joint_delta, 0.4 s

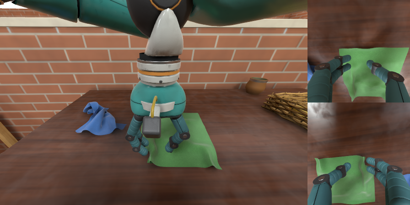R joints 89 34 -83 111 81 -80 9, 351 -7 70, 1 0 -100, 6 100 0, 36, tips 0 -27 145, 12 26 147, -12 27 147. L joints 93 14 -78 48 -92 82 -42, 555 -24 72, 0 1 -100, -6 -100 -1, 37, tips 0 28 146, 12 -26 146, -12 -26 147. Torso joints 479. Base. Head 0 29. Camera 199 0 260, 88 0 -48, 0 -100 0

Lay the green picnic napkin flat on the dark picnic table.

R497505500501500503494499t500500500i500500500m500500500 L501492499485500500494501t500500500i500500500m500500500 B504494495 E500501
